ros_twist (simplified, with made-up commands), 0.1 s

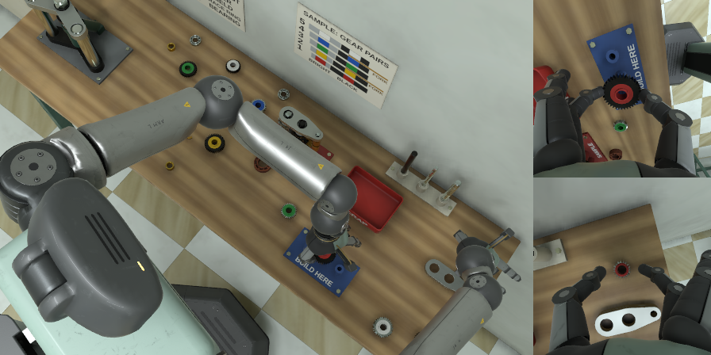R 745 -317 44, 47 1 -88, 1 -100 -1, 47, tips 0 -33 145, 23 103 129, 0 32 146, -23 103 129. L 454 -85 87, -3 -9 -100, -98 18 1, 48, tips 0 33 145, 23 -79 145, 0 -32 146, -23 -79 145. Base. Camera 154 -229 1448, 22 26 -94, 76 -65 0

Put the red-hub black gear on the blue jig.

right_twist: {linear: {x: 0.000, y: 0.000, z: 0.000}, angular: {x: 0.00, y: 0.00, z: 0.00}}
right_gripper: {position: 0.047}
right_thumb: {thumb_x: 0.000, thumb_y: 0.000, thumb_z: 0.000}
right_index: {index_x: 0.000, index_y: 0.000, index_z: 0.000}
right_middle: {middle_x: 0.000, middle_y: 0.000, middle_z: 0.000}
right_ring: {ring_x: 0.000, ring_y: 0.000, ring_z: 0.000}
left_twist: {linear: {x: 0.004, y: -0.006, z: -0.004}, angular: {x: 0.00, y: 0.00, z: 0.00}}
left_gripper: {position: 0.033}
left_thumb: {thumb_x: 0.000, thumb_y: 0.000, thumb_z: 0.000}
left_index: {index_x: 0.000, index_y: 0.000, index_z: 0.000}
left_middle: {middle_x: 0.000, middle_y: 0.000, middle_z: 0.000}
left_ring: {ring_x: 0.000, ring_y: 0.000, ring_z: 0.000}
cmd_vel: {linear: {x: 0.000, y: 0.000}, angular: {z: 0.00}}
